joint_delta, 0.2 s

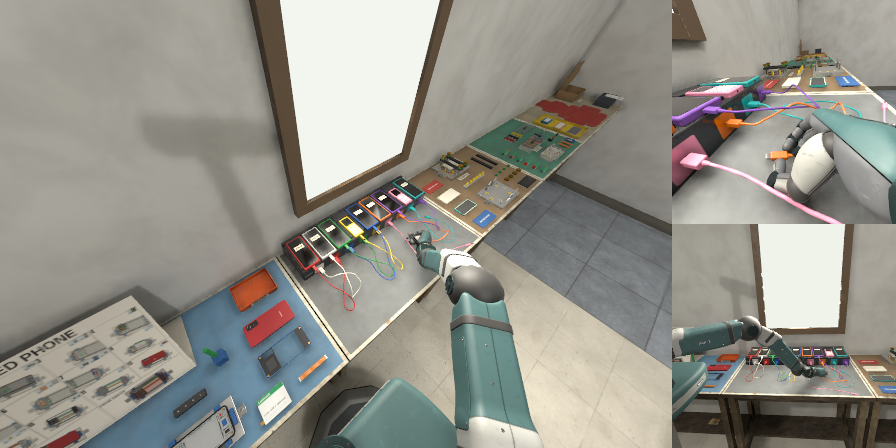R joints -39 79 65 -21 60, 642 511 -2, 8 73 -68, 100 -9 1, 8, tips 18 31 106, 18 62 107, 6 45 75. Torso joints 698. Base. Head 52 50. Camera -14 232 826, 40 51 -76, 79 -62 0

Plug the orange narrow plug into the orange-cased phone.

R499513484505501495t499505501i500496501m500499500 B500500500
